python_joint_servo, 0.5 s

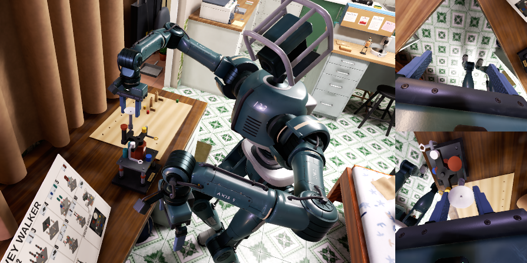R joints 115 36 -105 88 110 -90 -2, 498 -177 304, -1 0 -100, 79 -62 -1, 45. L joints 106 53 -94 89 99 -99 36, 496 310 292, 0 0 -100, 0 -100 0, 110. Torso joints 374. Base. Camera 672 685 930, -37 -69 -62, -92 37 15
right.servo_j([2.000, 0.622, -1.839, 1.538, 1.921, -1.576, -0.036])
right.gripper.move(0.045)
left.servo_j([1.844, 0.933, -1.644, 1.550, 1.731, -1.720, 0.624])
left.gripper.move(0.110)
torso.move(0.374)
base.move(0.000, 0.000, 0.000)

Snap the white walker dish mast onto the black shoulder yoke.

right.servo_j([1.995, 0.633, -1.840, 1.554, 1.910, -1.560, -0.031])
right.gripper.move(0.035)
